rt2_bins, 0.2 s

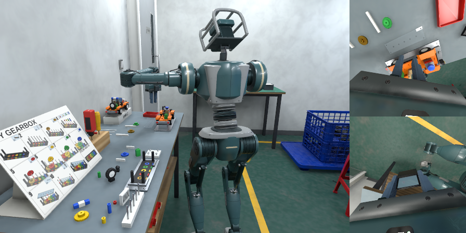R 358 -69 940, 0 -1 -100, -93 -37 1, 51. L 333 385 965, -2 3 -100, 59 -81 -3, 22. Base. Camera -1237 469 1298, 95 -14 -27, -15 -99 -1

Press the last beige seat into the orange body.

0 135 164 135 127 129 146 158 135 148 127 127 127 80 203 128 128 128
